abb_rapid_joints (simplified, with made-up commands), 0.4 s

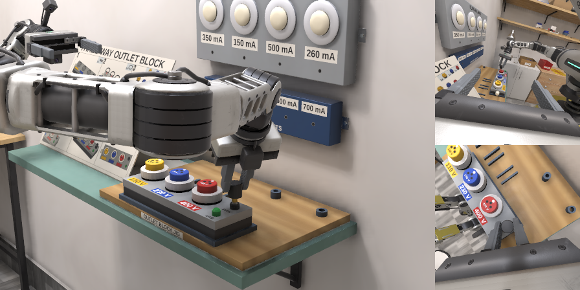R joints 92 73 -98 105 -73 64 -43, 442 -276 111, 15 42 -89, 94 -33 0, 24. L joints 21 42 11 109 -53 85 -46, 386 207 293, 8 -99 -7, -100 -8 1, 110. Torso joints 371. Camera -225 -1053 506, 60 74 -30, 78 -63 0
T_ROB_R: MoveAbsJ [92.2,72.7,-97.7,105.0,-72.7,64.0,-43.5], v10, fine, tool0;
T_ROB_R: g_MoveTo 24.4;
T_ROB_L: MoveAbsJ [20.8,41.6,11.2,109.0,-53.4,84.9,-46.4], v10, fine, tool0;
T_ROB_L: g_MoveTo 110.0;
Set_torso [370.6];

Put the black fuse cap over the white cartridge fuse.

T_ROB_R: MoveAbsJ [91.0,72.5,-98.1,104.8,-73.3,62.6,-43.9], v30, fine, tool0;
T_ROB_R: g_MoveTo 13.6;
